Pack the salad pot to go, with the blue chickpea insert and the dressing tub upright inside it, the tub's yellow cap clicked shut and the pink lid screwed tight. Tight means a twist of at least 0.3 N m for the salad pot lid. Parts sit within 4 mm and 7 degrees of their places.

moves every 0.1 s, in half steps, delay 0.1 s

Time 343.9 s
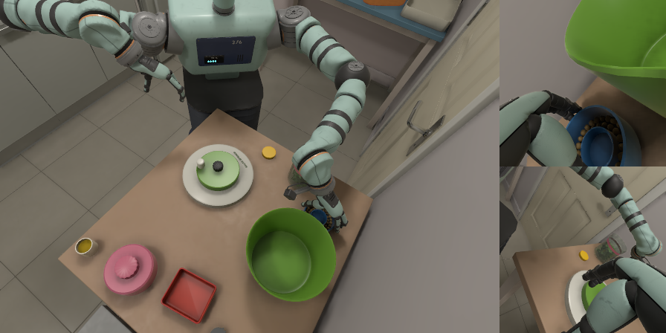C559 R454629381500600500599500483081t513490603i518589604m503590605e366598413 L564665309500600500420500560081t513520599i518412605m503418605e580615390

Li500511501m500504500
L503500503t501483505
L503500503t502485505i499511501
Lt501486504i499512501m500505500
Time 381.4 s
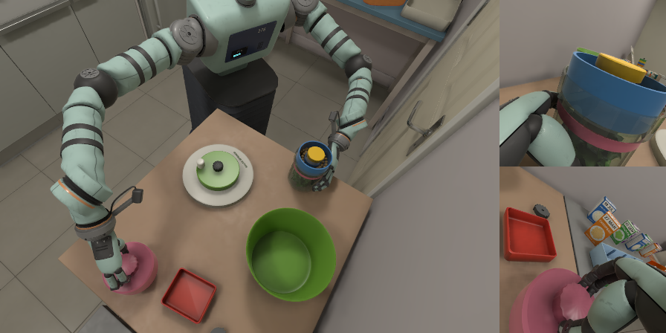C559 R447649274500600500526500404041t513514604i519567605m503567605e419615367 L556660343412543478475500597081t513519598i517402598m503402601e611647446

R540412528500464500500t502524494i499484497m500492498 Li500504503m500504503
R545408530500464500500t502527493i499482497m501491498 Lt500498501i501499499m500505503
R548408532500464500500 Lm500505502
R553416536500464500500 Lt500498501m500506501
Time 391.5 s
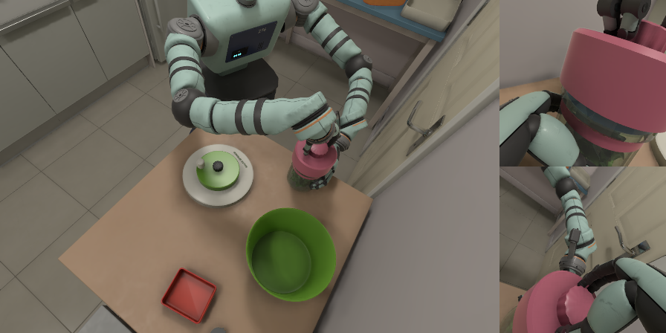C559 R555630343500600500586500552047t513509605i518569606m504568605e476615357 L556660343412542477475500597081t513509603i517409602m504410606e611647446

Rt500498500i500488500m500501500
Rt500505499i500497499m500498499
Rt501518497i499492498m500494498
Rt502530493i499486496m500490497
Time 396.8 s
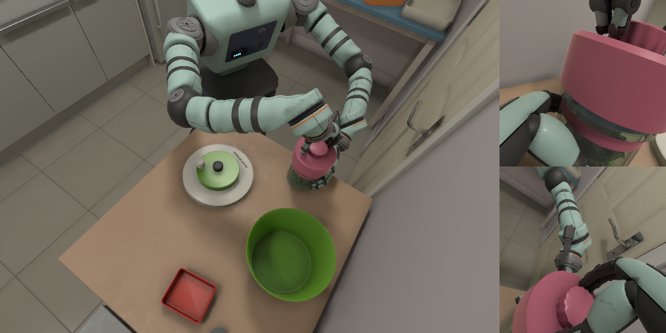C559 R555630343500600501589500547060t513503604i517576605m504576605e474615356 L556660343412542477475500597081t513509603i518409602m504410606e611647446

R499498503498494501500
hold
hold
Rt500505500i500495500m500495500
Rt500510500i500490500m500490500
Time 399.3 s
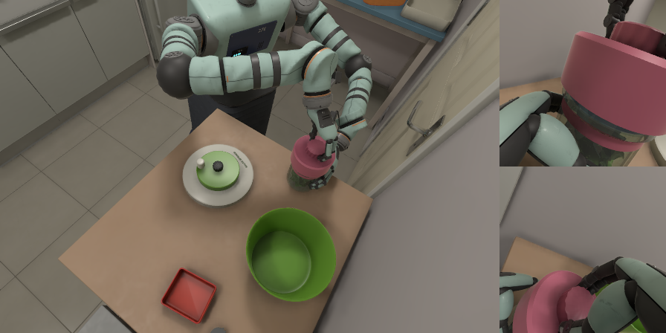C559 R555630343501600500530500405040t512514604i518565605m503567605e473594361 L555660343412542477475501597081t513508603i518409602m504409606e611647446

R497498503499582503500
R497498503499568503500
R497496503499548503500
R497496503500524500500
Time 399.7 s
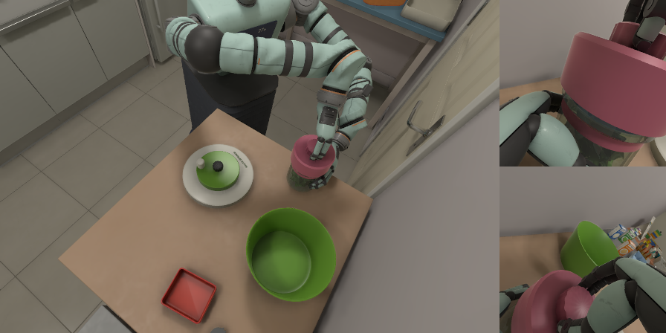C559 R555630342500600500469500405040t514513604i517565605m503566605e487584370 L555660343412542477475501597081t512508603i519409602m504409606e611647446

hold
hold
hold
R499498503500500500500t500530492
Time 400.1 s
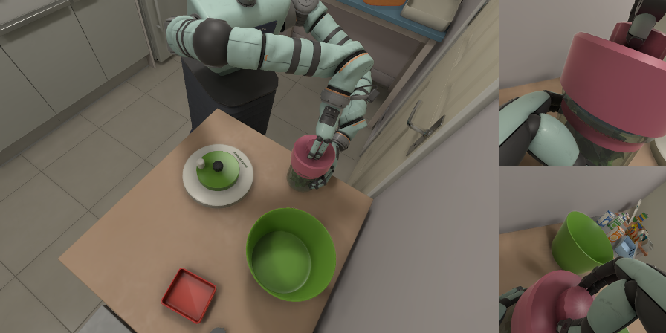C559 R555630342501600500459500409040t514513604i517565606m503566605e490583372 L555660343412542477475501597081t512508603i518409602m504409606e611647446

hold
Lt500477502i499522504
hold
Rt500522495i500485497m501491498
R498496505t500507499i500496499m500498499
R498496507501498502500t500499500i500501500m500501500
Rt500499500i499501500m500501500
R498494505501498502500t499498500i499501500m500501500
Rt499498500i499501500m500502500
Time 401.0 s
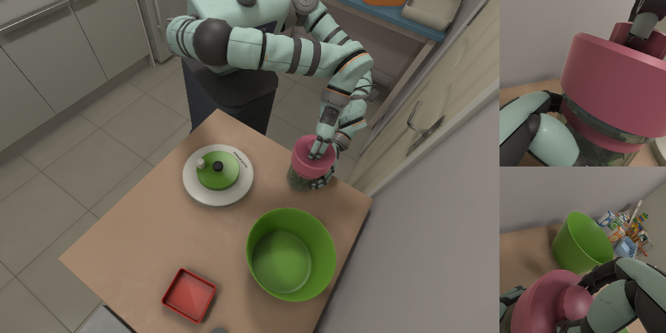C559 R555630342500600500460500408044t515511605i518568606m503568605e490583372 L556660343412542477475501597081t513509603i518410602m504410606e611647446

R499494503500494500500t499493500i500505500m500506500
R499494503500478500500t499491500i500509500m500510500
R499496503500458500500t499493500m500506500
R496498501500438500500t499497500i500503500m500502500
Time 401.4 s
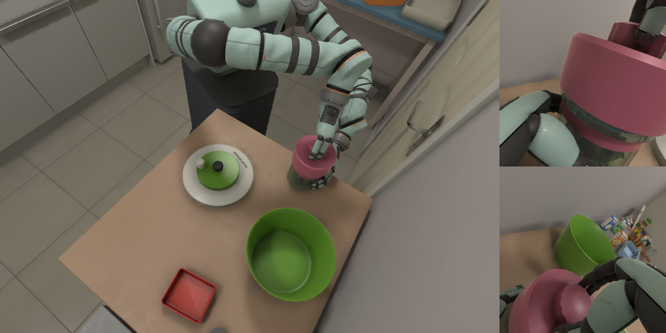C559 R555630343500600500467500405055t514506605i517573606m503574606e488583371 L556660343412542477475500597081t513509603i518410602m504410606e611647446

R496498501502424499500
R496496501502412499500
R498496501502406499500i500499500
R499498503502402499500
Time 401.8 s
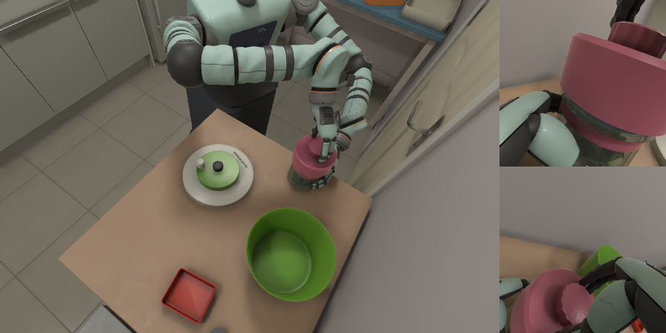C559 R555630343499600500523500403061t513503605i517576606m503576606e475591362 L556660343412542477475500597081t513509603i518410602m503410606e611647446

R499500503502400499500
R498500501502402499500
R498498501502402499500
R499498503502400499500
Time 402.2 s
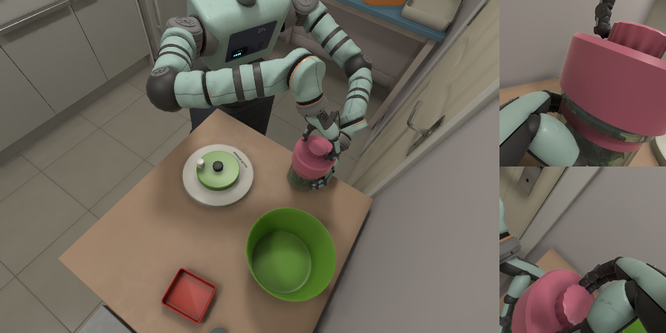C559 R555630343499600500583501444061t513503605i517576606m503576606e464604357 L556660343412542477475500597081t513509603i518410602m503410606e611647446

R499500503502402499500
R499500503502408499500
R499500503501414497500
R499500503499430498500
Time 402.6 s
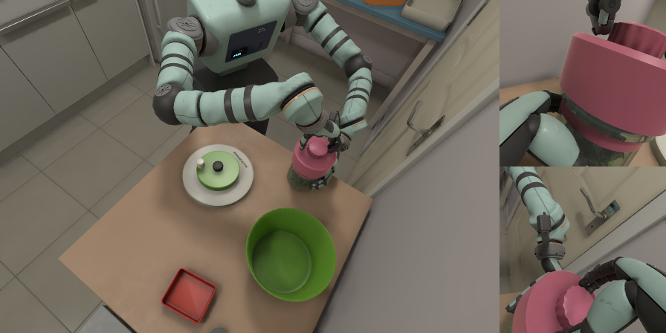C559 R555630343499600500599501514061t513503605i517576606m503576606e467613356 L556660343412542477475500597081t513509603i518410602m504410606e611647446

R499500503500448500500
R499498503498472501500
R499498503498492501500
Lt500476502i499522504m500522501
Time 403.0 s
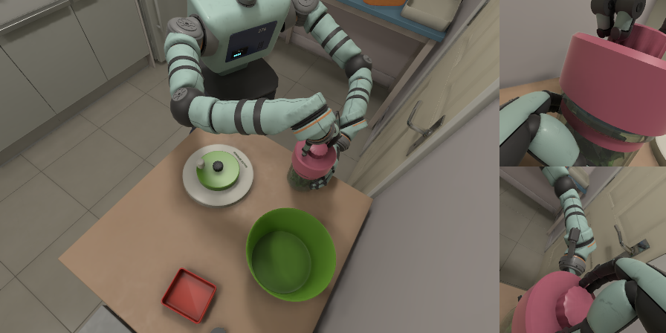C559 R555630343500600500586500552061t513503605i517576606m503576606e475614357 L556660343412542477475500597081t513509603i518410602m504410606e611647446

hold
Rt500502500i500499500m500497500
Rt500508500i500493500m500491500
Rt500511500i500490500m500488500
Rt500511500i500490500m500488500
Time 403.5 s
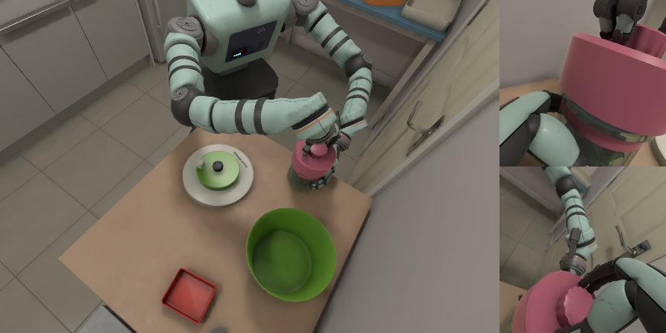C559 R555630343500600500586500552052t513507605i517572606m503570606e476614357 L556660343412542477475500597081t513509603i518409602m504410606e611647446

Rt500510500i500489500m500490500
Rt500498500i500488500m500501500
Rt500506499i500497499m500496498
Rt501519496i500491497m500493497
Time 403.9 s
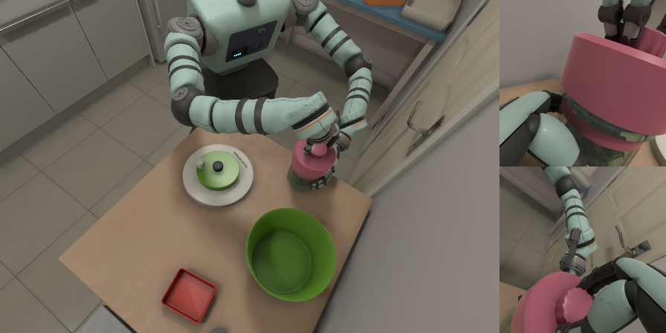C559 R555630343500600500586500552043t513509605i517563606m503566606e476614357 L556660343412542477475500597081t514509603i518409602m504410606e611647446

Rt502531493i500485496m500489497
Rt502530492i500483496
R499496503500504500500t503531491i499481495m501486496
R499496503500522500500t502527494i499483496m501487497
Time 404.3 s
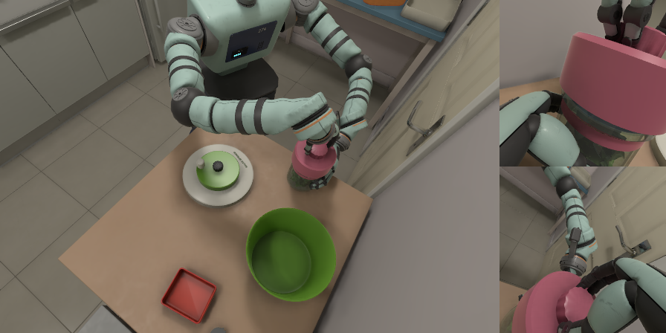C559 R555630343500600500586500551040t513512604i518564605m503566605e476614357 L556660343412542477475500597081t514509603i518409602m504410606e611647446

R499498503500542500500t502523495i499485497m501488497
R499498503500560500500t502522495i499486497
R499498503500576500500t502524495
R499498503498588501500t503527493i499484496
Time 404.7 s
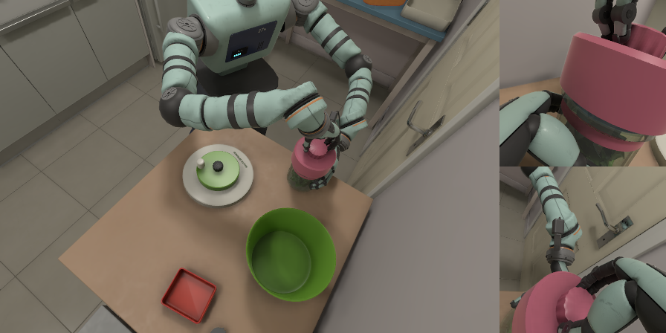C559 R555630343499600500598500517040t513512604i518564605m504566605e469614356 L556660343412542477475500597081t514509603i518409602m504410606e611647446

R499498503498594501500t503529492i499482495m500486496
R498498501500598500500t503531491i499481495 Lt498476501m500522500
R498498501500596500500
R498498501498584501500
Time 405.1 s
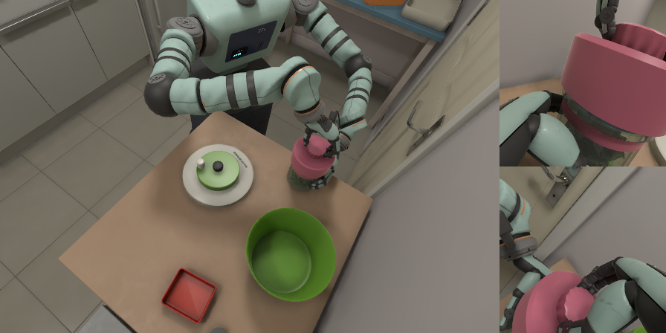C559 R555630343500600501586500449040t513512604i518564605m503566605e463606357 L556660343412542477475500597081t513508603i518409602m504410606e611647446

R499498503498570501500
R498498501498554501500
R498498501498538501500
R496498501501526502500t506530492
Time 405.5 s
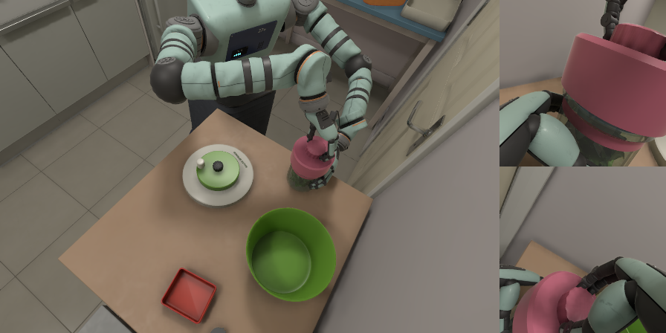C559 R555630343501600500553499415040t511513604i518564605m503567605e468598359 L555660343412543478476500597081t513508603i519409602m504409606e611647446

R496498501501518502500
R496498501499514503500
R498498501499512503500 L501498502501498502500
R499498503500498500500 L499496503500500500500
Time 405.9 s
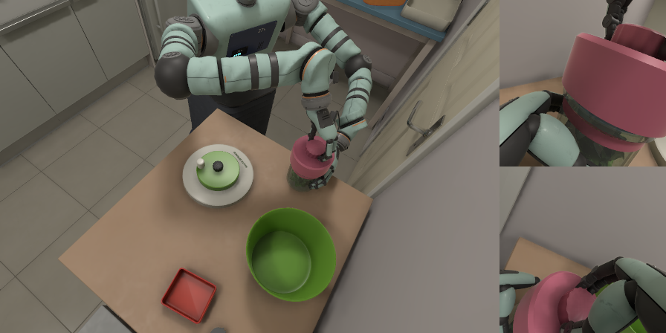C559 R555630343500600500542500409040t510513604i518563605m503567605e470595360 L555660343412542478476500597081t513508603i519409602m504409606e611647446

hold
Rt508530491m500485496
hold
hold
R498496501500516500500
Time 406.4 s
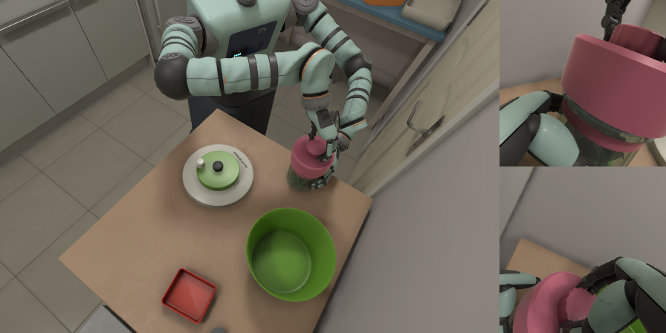C559 R555630343501600500544499410039t512513604i518563605m503566605e470595360 L555660343412543478476501597081t512508603i518409602m504409606e611647446

R498496501500534500500
R499498503500540500500
R499498503500540500500
R499498503498540501500
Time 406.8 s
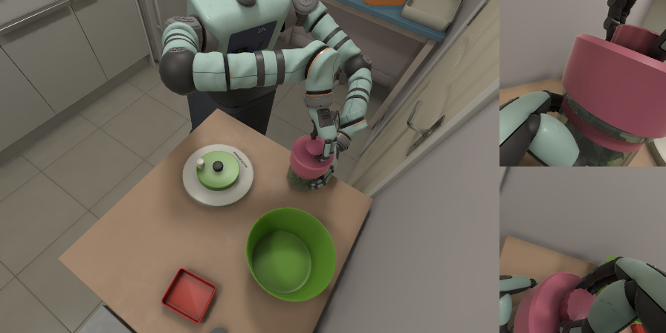C559 R555630343501600500527500404038t512513604i518562605m503567605e473592362 L555659343412543479477501597081t512508603i518409602m504409606e610647446

R498498501499538503500
R498498501501530502500 Lt501477502m500523501
R499498503500520500500
R497498503500516500500t511530492m500484496
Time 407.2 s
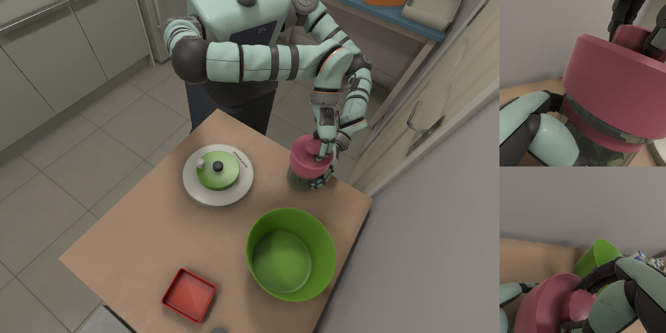C559 R556630342500600500502500400038t510513604i518561605m504567605e480588365 L555659343412543479477501597081t512508603i519409602m505409606e610647446

R499496503500500500500 L497496503500500500500
R499498503t504526492m500484496 L499498503
Rt495522492i500484495m501483496
Ri500487496m501485497
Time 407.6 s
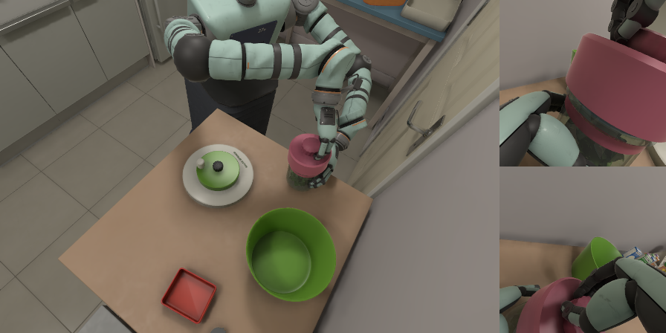C559 R556630342501600499499499400011t523533600i517552603m503561605e480588366 L554659343412543479477502597081t512509603i520410602m506409606e610647446

Ri500489497m501486497
Rt494507497i499491497m501486496 Lt502476502i496521503m498523500
R498502505502508499500t495507498i499490497m500486496
R498502505500522500500t494503500i499493498m500487497
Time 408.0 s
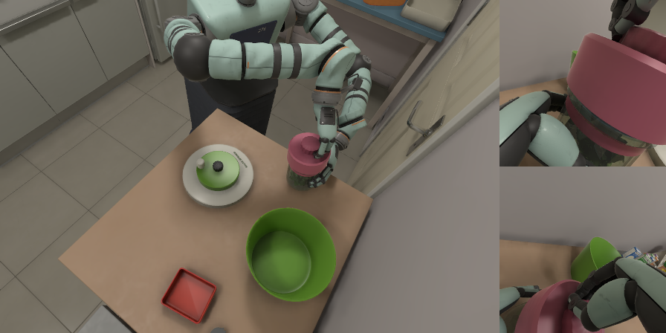C559 R556630342500600499499499400000t521540598i518546602m503557605e480587366 L554659344412543478477503597081t512509603i520410603m506410606e610647446

R498502505500532500500t494499502i500496499m500489498 Lt504476502
R498504505503536501500t494496502i501499500m500491498
R498504505503530501500t494493503i501501501
R498504505502520499500t495492503i500502501m500493499
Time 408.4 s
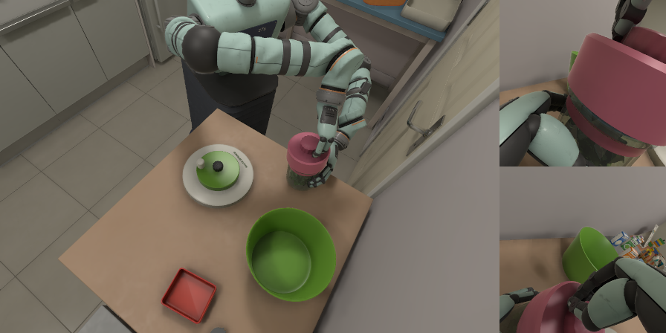C559 R556629342500600498477498403001t519537600i517546603m504556606e486584369 L554659344412543478477504597081t512509603i520410603m507410606e610648446

R496506506502514499500t495491503i500503501 Lt506476502i495521503m496523501
R496506508503512501500t496492502m499494499
R496506508503512501500t496492502i500503501
R498506505503512501500t496494502
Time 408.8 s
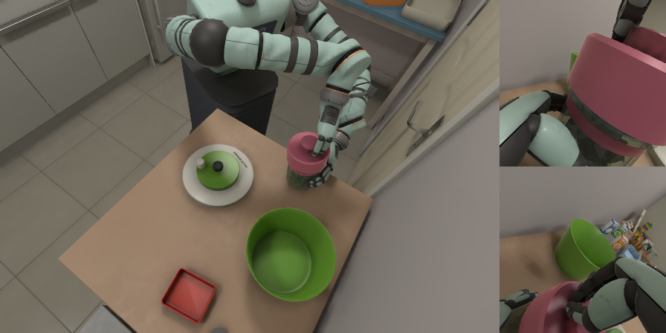C559 R556629342500600498466498406009t517531603i517548604m505557606e489583371 L554659344412543478478504597081t512509603i520410603m506410606e610648446

R498506505503508501500t497495501i500503501
Rm498493499
Lt506476502
hold
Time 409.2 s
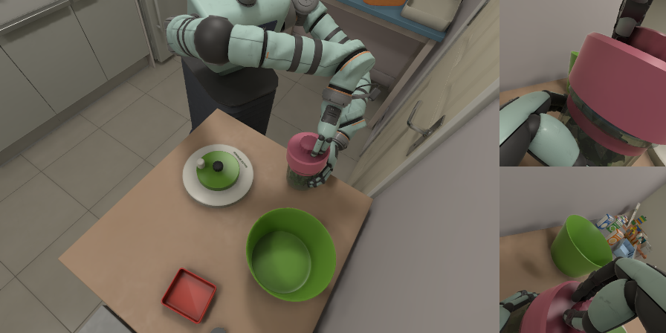C559 R556629342500600498460498408016t514525604i517550605m505558607e490582373 L554659344412542478478504597081t513509603i520410603m506410606e610648446

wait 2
Rt499499500
R496508506502510499500
R496508506502522499500 Lt507475502
R496508508504528501500t499499500
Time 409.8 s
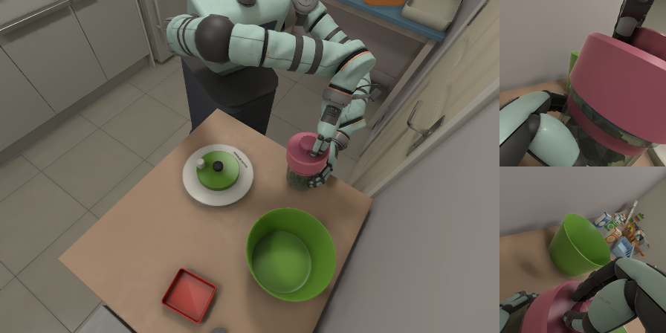C559 R556629342500600497456498410018t513524604i517550605m505559607e491582373 L554659344412543478478504597081t513509603i520410603m506410606e610648446

R496508508504530501500
R496510508503530501500
R496510508503530501500m498492498
R496512508503530501500t501502500i500501500e536502523
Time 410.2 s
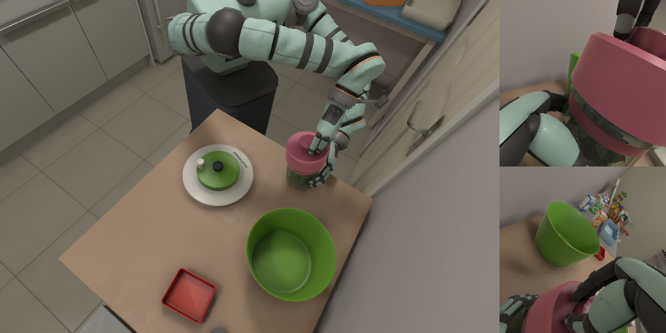C559 R555629342500600498438498422018t511523604i517549605m506559607e496581377 L554659344412542478478505597081t513509603i520411603m507410606e610648446

R496512506504532501500t502503500m498491498
R498512507504524499500t503505500i500499500
Rt503507499i500499500m498490498 Lt507475502i496519502m496522500
R496512508503504501500
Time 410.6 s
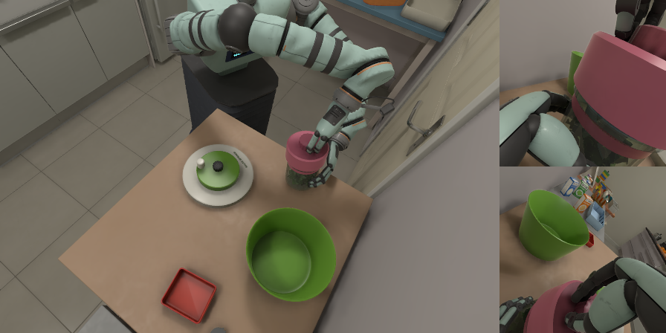C559 R555629341500600498426498433016t511525604i517549604m506558606e502580382 L555659344412542478478504597081t514510603i519412603m506411606e610648446

Rt502502499i500503500m497494498
R498498501500500500500t501499500i500504500m497495498
hold
Ri500502501
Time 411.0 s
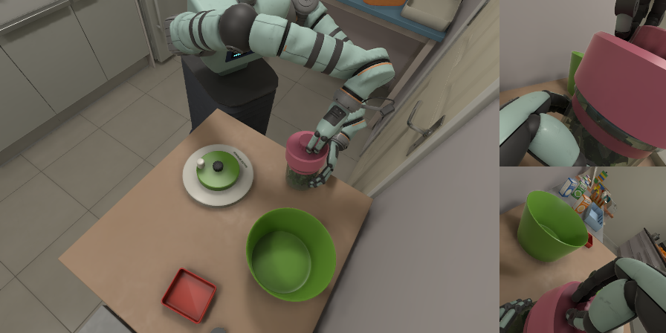C559 R555629341499600497425497434014t513528603i517550604m505558606e502580382 L555659344412542478478504597081t514510603i518412603m504411606e610648446

hold
hold
R497496503500500500500
hold
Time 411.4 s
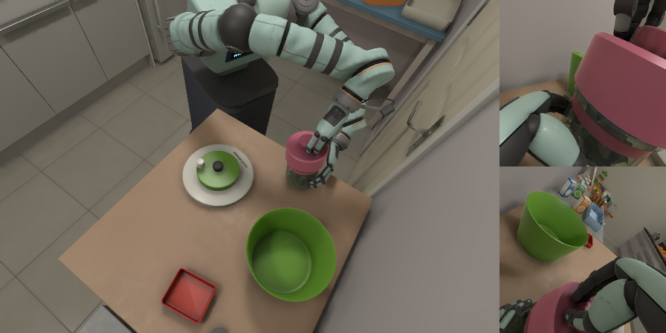C559 R555629341499600497425497434015t513527603i517552605m505559606e502580382 L555659344412542478478504597081t514510603i518412603m504411606e610648446

hold
R498498505
hold
R499502509t500497501i500503500m499497499
R499508515506502500500t500488501i501512501m499506499
R497510516t500479501i501521500m499514499 Lt505475502m499521500
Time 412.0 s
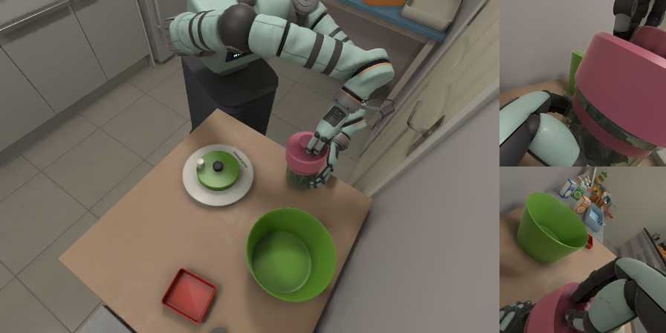C559 R555629340499600496425497434016t513527604i517552605m504559606e502580382 L555659344412542478478504597081t514510603i518412603m504411606e610648446

R498510511504500501500t500477501i500521500m499514499
Rt500478500i500516500m498512499
R497498503502498499500t500490499i500507500m498507499
R498496505502488499500t500494499i500501499m499503499 Lt499476502i501520503
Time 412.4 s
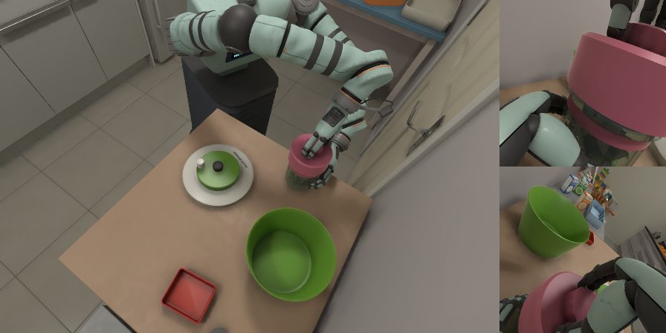C559 R555630342499600499425499434056t513506605i518574606m504575605e502580382 L555660343412542479477502597081t518509603i514411602m501411606e610648446

R498496505500472500500i500499500m500499500
R498498505500454500500t500499500 Lt496476501i502520503m503520500
R497498503502440499500t499501500 Lt495476501i503520503
R499498503502428499500t499502501m500498501
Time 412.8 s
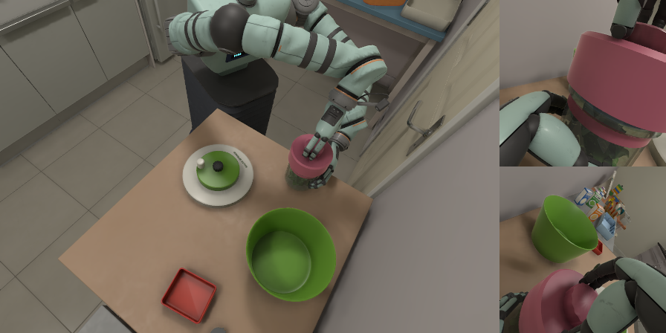C559 R555630342499600499440499420064t513500604i518576605m503577605e496579378 L555660343412543479477501597081t519509604i514411602m501411606e610647446

R499500503502420499500t500502500m500499500 Lt495476501m502521500
R497500503502420499500t500502500
R497500503502424499500 Lt496476501
R497502503502434499500
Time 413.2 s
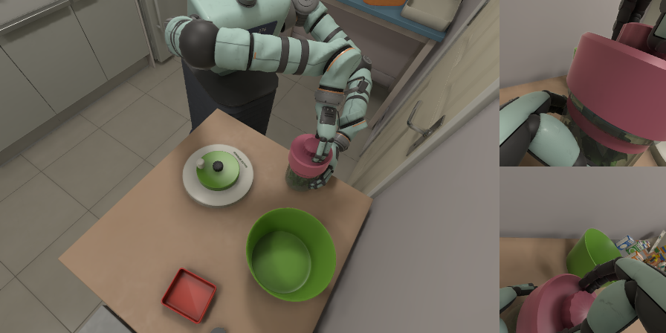C559 R555630343500600500494500400061t513502604i517575606m503576605e481583368 L555660343412543479477500597081t515508603i516411602m502411606e610647446

R499504503502446499500
R499504504502466499500 Lt497476501
R499502504502486499500i500500499
Rm501500501
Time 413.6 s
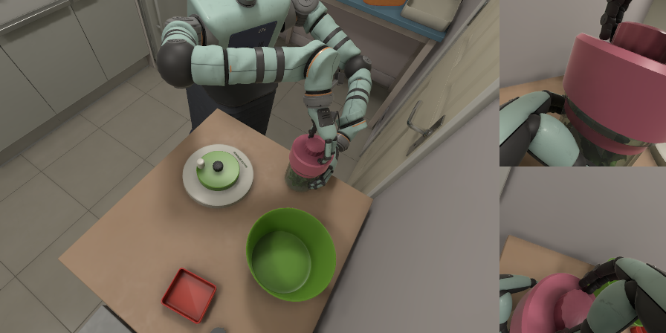C559 R555630343500600499534499406060t513503604i518576606m503576605e472590363 L555660343412542479477500597081t513508603i516411602m502410606e610647446

hold
Rt500502500i500498500m501499501
Rt500507500i500492500m501494500
R499504504t500513500i500487500m500488500
Rt500508500i500487500m500488500
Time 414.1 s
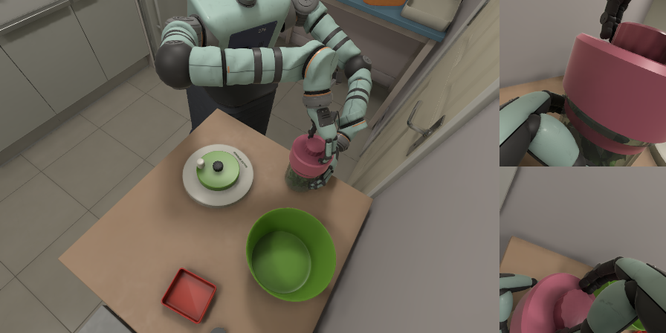C559 R555630343500600499536499407057t513505604i518573605m503575605e471590363 L555660343412542479477500597081t512508604i516410602m502410606e610647446

Rt500499500i500488500m500488500
Ri500490500m500488500 Lt497477501m502523500
R499502503503502501500t501502500i500501500m500499500
Rt502518499i500497499
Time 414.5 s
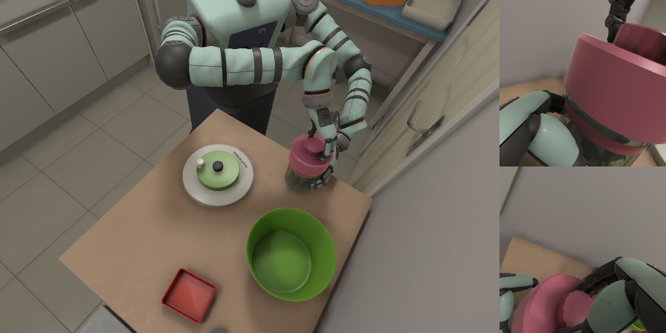C559 R555630343500600499536499407043t512505604i518560605m503562605e471590363 L555660343412542479477500597081t512508604i516410602m503409606e610647446

Rt503531495i500491497m500500499
Rt503534492i499484495m501494498
Rt503531493i499482495m501492498
R499502503502512499500t503531492i499479494m501489497
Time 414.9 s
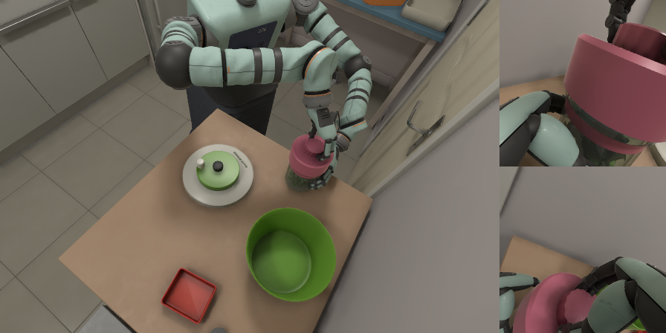C559 R555630343500600500536500407040t512511604i518562605m503565605e471590362 L555660343412542479477500597081t512507604i516410602m503410606e610647446

R501502502502526499500
R501502502501534502500
R501502502501538502500
R499502503501538502500t509532492i499482495
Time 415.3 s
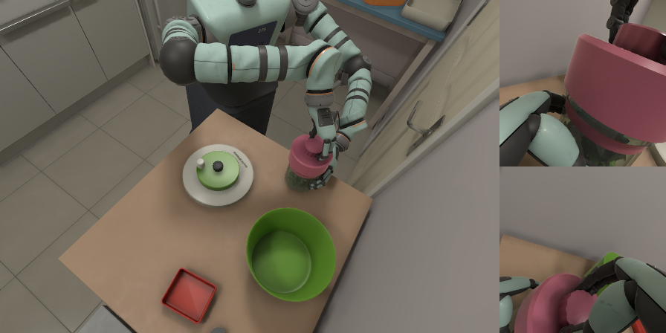C559 R555630343500600500522500402039t507510604i518560605m504564605e474588364 L555660343412543480477500597081t512508604i516410602m503410606e610647446

R498502501501538502500t512532492
R498502501500540500500t515532492
R499502503501540502500
R499502503501540502500t508528492m499488497
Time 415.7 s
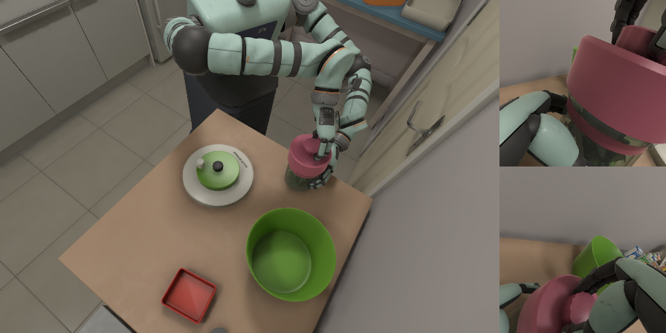C559 R555630343501600500496500400035t511513604i518557604m505564605e481584368 L555660343412542480478500597081t511508603i517410602m503410606e610647446

R499504503501540502500t499523493i499483495m499483496
R497504503501538502500t495515495i499487496m500486498
R498504505502538499500
R499506504502538499500i500492497e538504516
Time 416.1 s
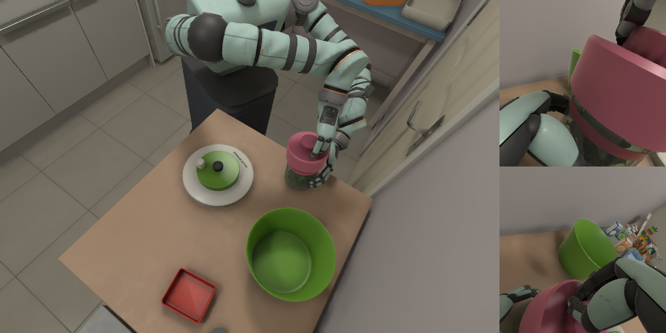C559 R555630342499600499468499405001t519537599i517544602m504557603e488581373 L554659344412542479477502597081t509508603i519412603m506410606e610647446

R499508504502538499500 Lt502476502i498518503m497522501
R499508504502538499500t497503499i501494498m499493499
R498510507503538501500t497499500i500498499m499495500
R498510507503540501500t495488504i501511503m498498502 Lt504475502m497520500
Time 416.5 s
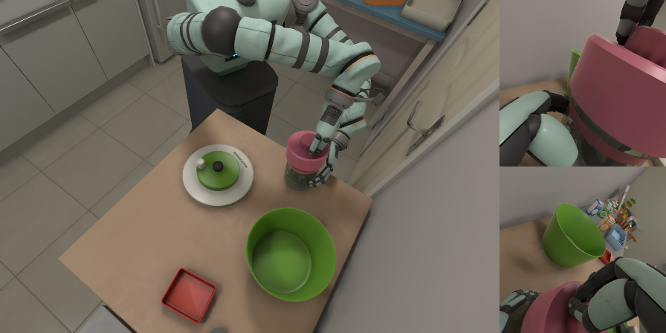C559 R555630342500600500444500417000t517537600i517544602m505556603e495580377 L554659343412542479478502597081t509510603i520413604m506412606e610647446

R498510507503538501500t496489504
R500512506500524500500i501512504m497497503 Lt506475503i497516502
Ri501511504m497495502
Rt499496501i501511503m497493501
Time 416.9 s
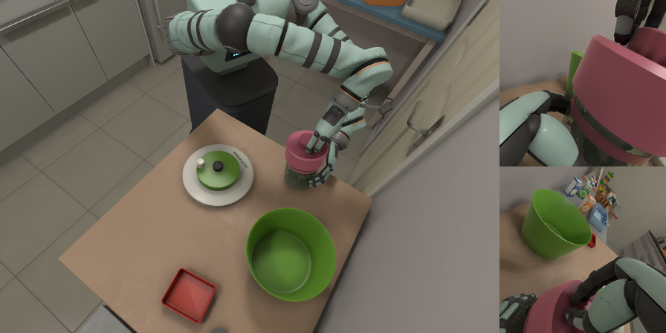C559 R555629342499600499427499431014t513527603i517548603m506559605e501580381 L554659344412542479478503597081t510510603i520413604m506412606e610648446

R498498501500500500500t500498501i501511503 L498498501500500500500t506475502i496516502m496520500
Ri501512503m496490500
Ri500508501m498490498
hold
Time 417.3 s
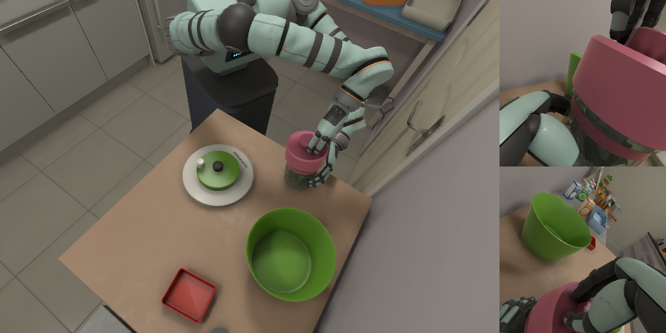C559 R556629341499600498428498430021t513524604i518555606m504559608e501580381 L554659344412542478478504598081t512510603i519413603m504412606e610649446

Rm499489496
R496498501500500500500m499489496 Lt506475502i498517502
Ri500503501
Ri500501500m500490495
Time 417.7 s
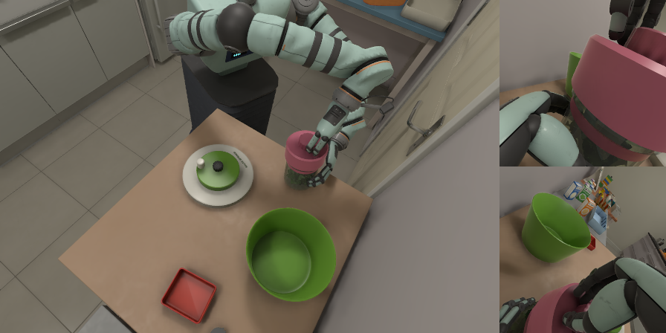C559 R555628341499600498429498430021t513524605i518558606m503556607e501580381 L554659344412542478478505598081t511510603i518413603m504412606e610648446

R498496507
R497496503500500500500i500499500m500490495
Rm500491495
Ri500498500
